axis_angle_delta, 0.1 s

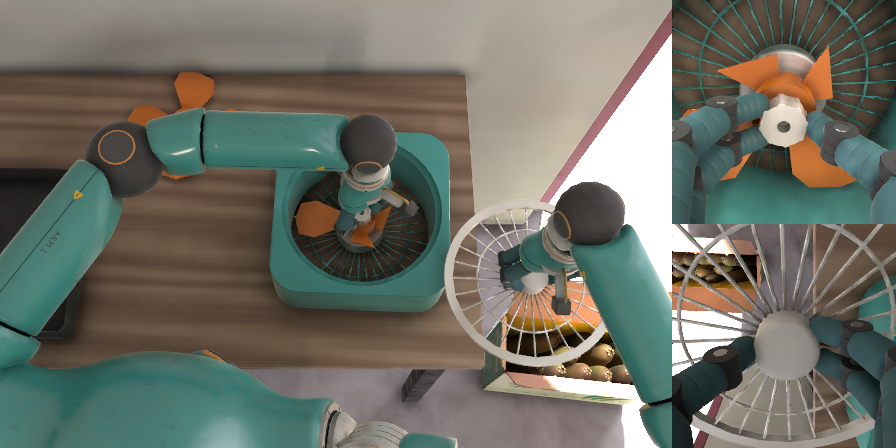R 340 -443 170, 0 -1 -100, -10 99 -1, 31, tips 0 -24 145, 12 23 146, -12 25 146. L 440 -195 86, 0 0 -100, -86 51 0, 20, tips 0 21 145, 12 -17 146, -12 -16 146. Base. Camera 22 -201 1156, 35 4 -94, 12 -99 0

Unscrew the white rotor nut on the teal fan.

right position: 0.0 0.0 0.0; gripper: 1.7; thumb: 0.0 3.1 -1.4; index: 0.0 -2.6 -1.0; middle: 0.0 -2.8 -1.2
left position: -0.1 0.0 0.0; rotation: 0.00 0.00 1.00 27.0; gripper: 0.4; thumb: 0.0 -1.3 -0.5; index: 0.0 1.1 -0.3; middle: 0.0 1.0 -0.4
base: 0.0 0.0 0.0
